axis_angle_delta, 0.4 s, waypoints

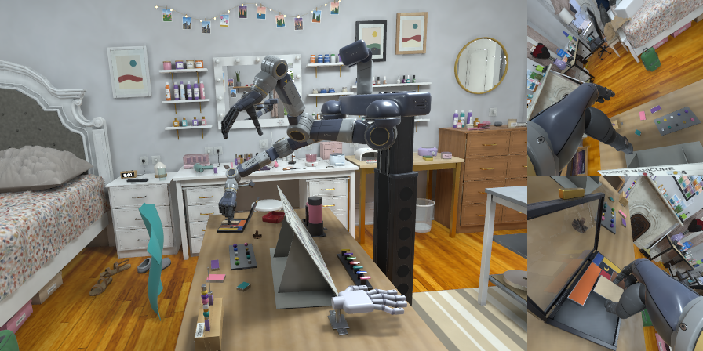R 578 -289 27, 9 9 -99, 36 92 12, 21, tips 15 22 124, 15 72 125, 7 45 63, -10 43 56, -22 42 51. L 569 168 487, 0 0 -100, -100 0 0, 96, tips 15 12 123, 21 -106 124, 4 -106 125, -13 -107 122, -28 -104 102. Base. Camera 765 1329 595, -21 -95 -21, -97 23 -5

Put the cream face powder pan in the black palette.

right position: -0.2 0.2 -0.1; rotation: -0.24 -0.94 0.26 0.1; gripper: 0.7; thumb: 0.1 0.4 -0.1; index: 0.1 -0.5 -0.1; middle: 0.0 0.0 0.0; ring: 0.0 -0.1 0.0; little: 0.1 0.0 0.0
left position: 0.0 0.0 0.0
base: 0.0 0.0 0.0
